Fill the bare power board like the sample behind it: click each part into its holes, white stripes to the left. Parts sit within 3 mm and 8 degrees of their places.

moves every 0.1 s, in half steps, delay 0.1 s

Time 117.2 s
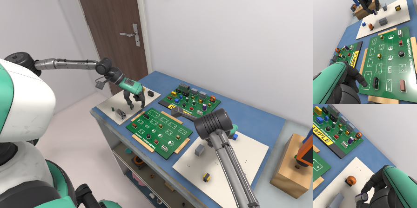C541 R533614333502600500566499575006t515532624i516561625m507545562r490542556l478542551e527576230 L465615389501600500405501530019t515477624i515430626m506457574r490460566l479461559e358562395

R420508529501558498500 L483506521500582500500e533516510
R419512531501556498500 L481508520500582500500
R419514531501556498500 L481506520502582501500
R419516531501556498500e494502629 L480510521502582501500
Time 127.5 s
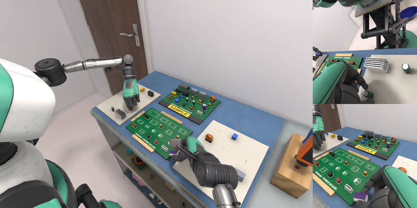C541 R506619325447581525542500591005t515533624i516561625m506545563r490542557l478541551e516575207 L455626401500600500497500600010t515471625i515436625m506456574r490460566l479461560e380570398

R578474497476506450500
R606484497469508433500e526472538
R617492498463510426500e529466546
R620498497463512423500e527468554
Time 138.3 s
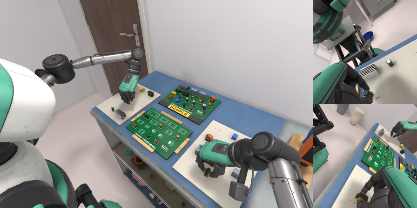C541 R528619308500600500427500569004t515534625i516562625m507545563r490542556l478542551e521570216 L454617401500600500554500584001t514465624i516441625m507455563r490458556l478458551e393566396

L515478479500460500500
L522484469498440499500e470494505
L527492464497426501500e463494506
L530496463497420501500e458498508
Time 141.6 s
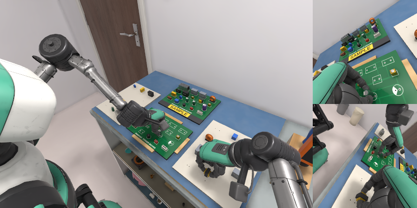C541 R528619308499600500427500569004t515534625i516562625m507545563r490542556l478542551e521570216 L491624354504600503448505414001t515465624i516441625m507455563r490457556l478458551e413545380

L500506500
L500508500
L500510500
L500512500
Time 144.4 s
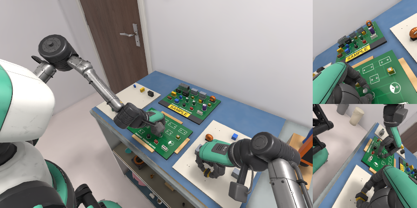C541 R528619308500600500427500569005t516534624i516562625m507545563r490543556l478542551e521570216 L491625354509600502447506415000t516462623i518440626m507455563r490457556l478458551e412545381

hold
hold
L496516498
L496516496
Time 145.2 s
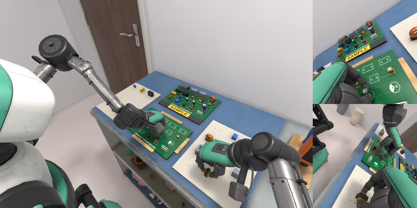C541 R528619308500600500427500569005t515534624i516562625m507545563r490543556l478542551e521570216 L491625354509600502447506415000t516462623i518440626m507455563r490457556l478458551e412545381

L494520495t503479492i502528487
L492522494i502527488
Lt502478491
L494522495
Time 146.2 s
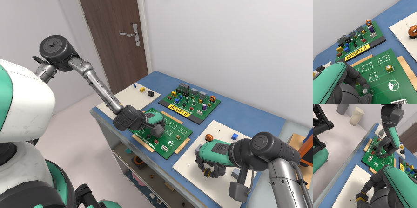C541 R528619308500600500427500569005t514534624i516562625m507545563r490543556l478542551e521570216 L491626353509600502447507415000t516462623i518440626m507455563r490457556l478458551e412546381

L496512498
L496504498
L496502498
hold
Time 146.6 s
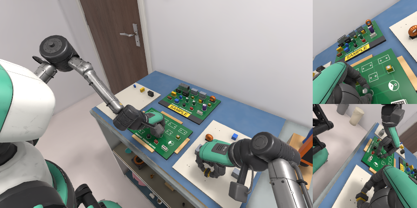C541 R528619308499600500427500569005t514534624i516562625m507545563r490543556l478542551e521570216 L491626353509600502447506415000t516462623i518439626m507455563r490457556l478458551e412546381

L496504498
hold
Rt502513496 Lt501483494i501521492
R499492502500502500500 L498502499t500494498i500507498
R497486505500504500500 L500500500t500501500i500499500
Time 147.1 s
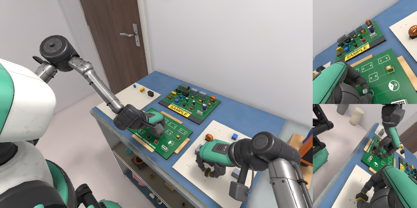C541 R528618308499600500428500569005t515534624i516562625m507545563r490543556l478542551e521570216 L491626353508600502447506415000t515462624i517439626m507455563r490457556l478458551e412546381

R489482517500516500500 Lt500501500i501499500
R482482531500528500500 L498500499t500502500i501499500
R476488544498540499500e504488502 L498498499t500502500i500498500
R470494550498548499500e504486506 L499496502t500507500i500495499m500501502r500501501l500501501
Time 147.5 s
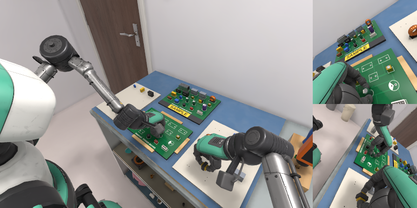C541 R525615314499600499441500581005t515534624i516562625m507545563r490543556l478542551e521569217 L491626353508600501447505415004t515464624i518436626m507455563r490457556l478458551e412546381

R469498554500552500500 L496484503500498500500t500511501i498490499m500501505r500500503l500500503
R468500555500552500500 L487470509500492500500t500511500i498493499m500502507r500501504l500501504
R467502557500552500500 L462462528500474500500i498497500m500501507r500502507l501503504e470478505
R467504557500554500500 L435464550499456502500t500504500m500500506r500501504l501502505e453474512
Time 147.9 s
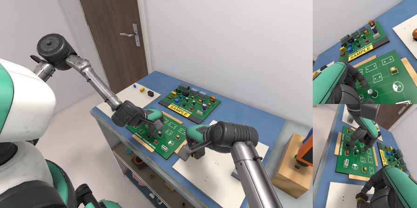C541 R519615325499600498474501597005t515534624i516562625m507545563r490543556l478542551e523566221 L487621356508600502454505411018t515476624i516428625m507457570r490458560l478460555e408543382

R467504557500554500500 L414472564498444504500i499501500r500499503e444480519
R469506558500554500500 L406480571498440504500r500500502e440490521
R469508558502554501500 L402486574497436505500m500500501r500501503l500500502e440496521
R469510558501554503500 L402492574497436505500e438500521
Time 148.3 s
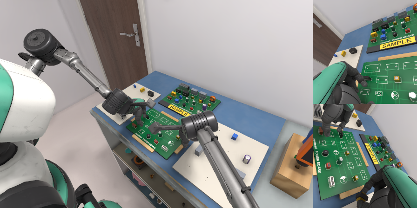C541 R512616337498600498512502599005t515534624i516562625m507545563r490543556l478542551e525560231 L469616370505600503493503400019t515477624i515429625m507456573r490459564l479461559e396541386

R467508557502554501500 L402494574497436505500e434502520
R469512558500554500500 L400498575497436505500e431512521
R469512558502554501500 L400498575498434504500e428512518
R470516556501552503500 L402504574496434503500
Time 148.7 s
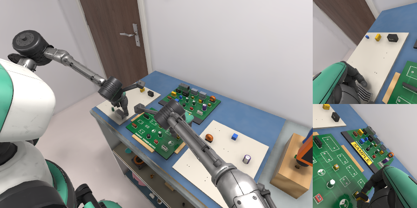C541 R506619349496600499548502588005t515534624i516562625m507545563r490543556l478542551e526553250 L449616386502600502537501407019t515477624i515429625m507457574r490460566l478461560e382542390

R472520551502546501500 L406510571496438503500
R477524542500540500500e481486587 L413516566496444503500
R485524526500526500500 L439522546498460504500
R495518511 L465524525499478502500
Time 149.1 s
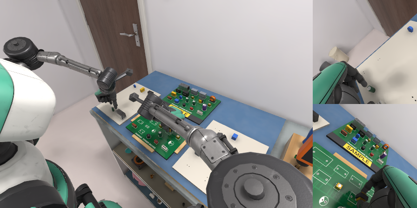C541 R501623358496600500570503571005t515534624i516562625m507545563r490543556l478542551e523550267 L432619399501600499569499428019t515477624i515429625m507457574r490460566l478461560e369548393

R500512500 L487518507502490501500
R501504498
L500500500
hold
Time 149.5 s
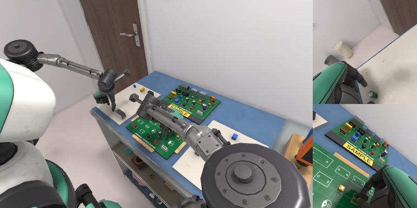C541 R501625358496600501571503571005t515534624i516562625m507545563r490543556l478542551e523551268 L430621400500600500572500431019t515477624i515429625m507457574r490460566l478461560e368549393

R500500500500502500500 L500502500t500498500i500502500
R501502498502504501500 L500512500t500495500i500505500
R499504497502506501500 L499522502
R499506497 L498524504t500496500i500504500
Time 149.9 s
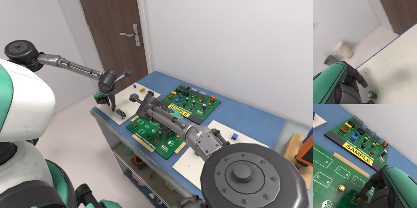C541 R501625358495600501572502569005t515534624i516562625m507545563r490543556l478542551e523551268 L430623400500600500572500431014t515474624i515433625m507457574r490460566l478461560e369550394

R498504499 L499520502i500503500
R500504500 L500512500t500494499i501507499m500500499r500500498l501500498
R500504500 Lt499500500i500501500m500500501r500500501l501500500
R500506500 Lt500495499i500505499m500500499r500500499l501500499
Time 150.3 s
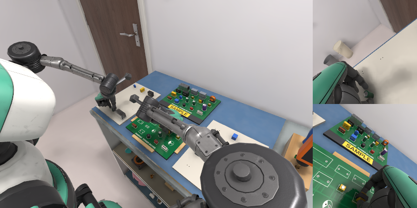C541 R501626358495600501573502569003t515535624i516560625m507545563r490543555l478542551e523552268 L430626400500600500572500431007t515469624i516438625m507457573r490460565l479461559e369551394

R498508499 Lt500502501i499497501m500500501r500500501l500500501
hold
hold
Rt503513496 Lt500501500i500499500
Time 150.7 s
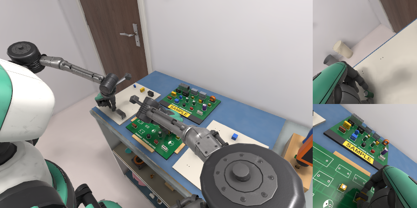C541 R501627358496600502573502569004t515534624i516561625m507545563r490543555l478542551e523552268 L430626400500600500572500431010t515471625i515436626m507457574r490460566l479461559e369551394

hold
Rt502510497i501491497 Lt500496500i501505500
R500502500t500503499i500497499 L500500500t500494500i501506500
R498500499500500500500t499500500i500501500 L500500500500498500500i501506500e504492497
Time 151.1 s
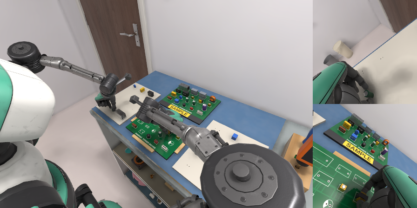C541 R501627358496600502573502569005t515533624i515562625m507545563r490543555l478542551e523552268 L430626400500600500572500431005t515468625i516439626m507457574r490460566l479461560e369551394

R498498499t499499500i500501500 Lt500495500i501507500
R500498500t499498500i500502500 Lt500498499i500503499
R500498500t500498500i500502500 Lt501493498i501508497m500500499r500500499l500500499
R500496500t500497500i500503500 Lt501488496i501512495m500500497r500500497l500500497
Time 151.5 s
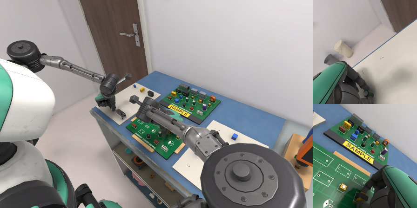C541 R501627358496600502573502569009t514531624i515564625m507545563r490543555l478542551e523552268 L430626400500600500573500432003t515467625i516442626m507457574r490460566l479461559e370550394

R500484500t500497500i500502500m500499502r500499501l500499501 Lt501486495i502513495l501500497
R498474499t501497500m500499505r500499502l500500503 Lm500500497r500500497
R494472495m499499506r500498506l500499504 Lm500500497r500500497l501499498
R488480487m499500506r500499504l501497504 Lm500500497l501499498
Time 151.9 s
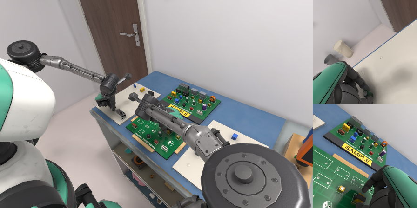C541 R500623358496600502573502568012t515528624i515566625m507544567r490542558l478542554e523551267 L430626400500600500573500432001t515466624i516442625m507456571r490460562l479461556e370550394

R484488483t500499500m500500502r501498504l501498505 Lm500500497r500500497l500500498
R481496484m500500502r500498504l501499503 Lm500500497r500500497l500500498
R487500489m500500502l500500502
Rr500500502l500500502 Lm500500497r500499497l500499498
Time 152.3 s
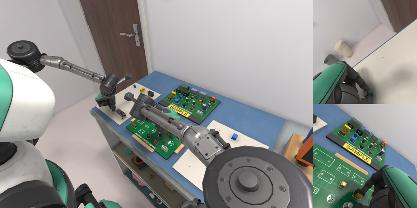C541 R497621355496600502573502569013t515527624i515566625m506544570r490539563l479539558e523550266 L430626400500600500573500432001t515466624i516442625m507456567r490460559l479460554e370550394

Rm500500502r500500502
Rm500500502 Lm500500497l500499498
Rm500500502r500501501 L500498500
R500504500m500500502r500501501e498492499 L500492500m500499498r500499499l500499499
R501508498m500500502e497494501 L500482500
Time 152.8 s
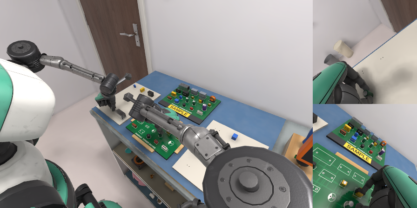C541 R497622355496600502573502569013t515527624i515566625m506544573r490540565l479539560e523549266 L430626400500600500573500432001t515466624i516442625m507456564r490459557l478459551e370550394

R502516496e501506503 L500470500
R502524496e503510504 L500462500r499498499
R503534495i499501501e504514504 L500464500
R502542492 L500476500
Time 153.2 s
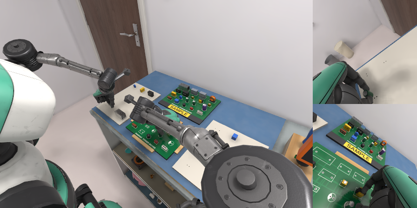C541 R498623355497600504573500569012t515527624i516564624m506544574r490540566l479539560e523550266 L430619400500600500573500432002t515466624i516442625m507455563r490457556l478458551e368548393

R501542489i499504502 L504486502
R498536490i499506502
R496516494
R496494498i498507503
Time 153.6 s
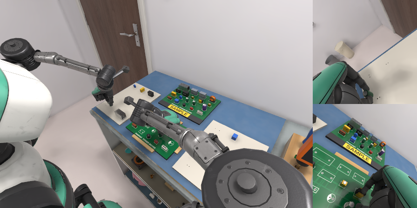C541 R498623355497600505573499569012t515527624i516565624m506544574r490540566l479539560e523550266 L430617400500600500573500432002t515466624i516442625m507455563r490457556l478458551e368547393

R498490499
Ri498505502
R498496499i500498499
hold
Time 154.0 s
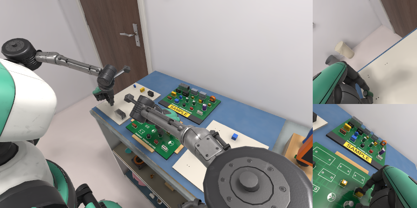C541 R497622355496600502573502569015t515527624i514570627m506544574r490540566l479539560e523550266 L430617400500600500573500432002t515466624i516442625m507455563r490457556l478458551e368547392

R500496500t500499500 L501498498500502500500
R506484496500498500500t500494500i501505499 L509488496499508502500
R521468490500492500500i500506500 L522478487500516500500
R554464473501478498500t500495500i500505500e513498421 L549478464500538500500
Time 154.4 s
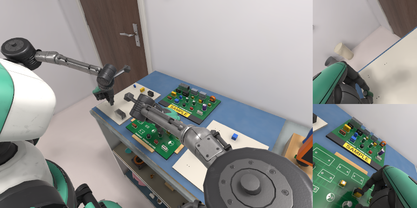C541 R499619354496600502571502570020t515523624i515571625m506544575r490540566l479539560e523549263 L432615399500600500569500428002t515466624i516442625m507455563r490457556l478458551e369546392

R589470455499462497500e516516387 L577486445502560501500
R612484442499452497500t500499500e514538369 L593496430503574504500
R623494438499450497500e506550376 L598502429504578502500
R623502438499450497500e497550394 L598508429502580501500
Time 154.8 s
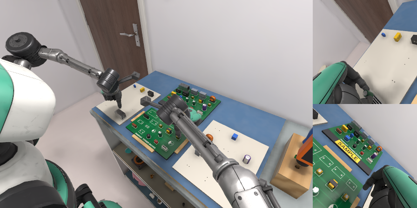C541 R520615343497600500547501588023t515521624i515573625m506544575r490540566l479539560e526556239 L450614386498600502528502404002t515466624i516442625m507455563r490457556l478458551e381542390

R622504440499450497500e493544420 L598510429501580498500e559488485
R621508442499450497500e493540443 L597514428501580498500e556496486
R623510443502454496500e495532466 L598516429503580499500e553500488
R621514442502460496500 L598522430504580497500e552510490
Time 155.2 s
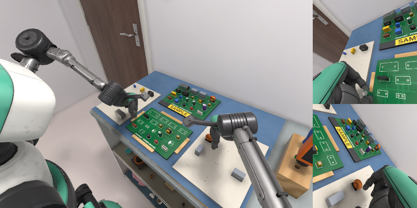C541 R545617331498600500515500599023t515521624i515573625m506544575r490540566l479539560e525564226 L470616371499600504472504404002t515466624i516442625m507455563r490457556l478458551e394541387

R613514445499466497500 L590528436502574496500e547514492
R586514458499476497500 L562532453499552497500
R555512474 L535532475499530497500
R526506488501496498500 L513522491
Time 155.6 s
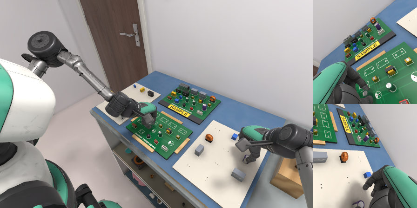C541 R564620322500600500498500600023t515521624i515573625m506544575r490540566l479539560e525567226 L484622361502600505437505422002t515466624i516442625m507455563r490457556l478458551e402544386

hold
hold
R498500499
R500502500t500503500i500497500 L500500500500502500500
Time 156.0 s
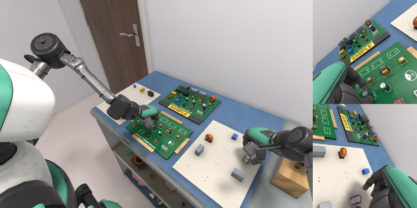C541 R565620321500600501498499600023t515521624i515573625m506544575r490540566l479539560e525567227 L484623361503600505436505423002t515466624i516442625m507455563r490457556l478458551e402544386

R498514499498500499500t500505500i500495500 L500502500498506499500
R497526501i500495500 L499504502498510499500
R497532501t500502500i500497500 L499506502
R497526501t501506499i501493499m500500498r500500499l500500499 L500504500
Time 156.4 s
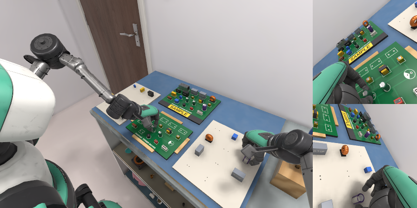C541 R565624322500600500498500600016t515525624i515569626m506544574r490540566l479539560e525568227 L484624361503600504433505426002t515466624i516442625m507455563r490457556l478458551e401545387

R498514499t500501500i500498500m499500500r500500501l501500500 L500504500
Rt500505499i500494499m500500499r500500499l500500499 L500506500
Rt499498500i499502500m500500501r500500501l500500501 L498508499
L498510499
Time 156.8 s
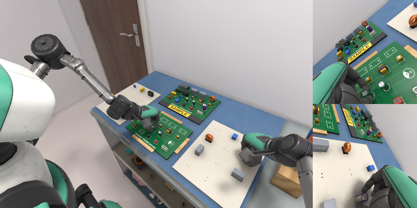C541 R564626321500600500498500600010t515529624i515564625m506544574r490540566l479539559e525569227 L485625361503600504433505426002t515466624i516442625m507455563r490457556l478458551e401546387

Rt500498501 L500510500t502488497
L500508500500500500500
hold
hold
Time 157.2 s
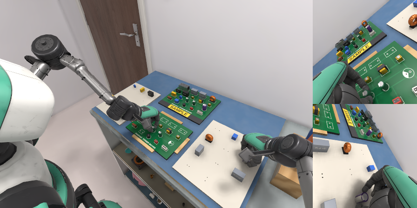C541 R564626321500600500498500600014t515527624i515567625m506544574r490540566l478539560e525569227 L485625361504600504433506426002t515466624i516443625m507455563r490457556l478458551e401546387

hold
hold
L497510501t503481494i503518493
L496514500t504479493i504520492
L496516500t504479492
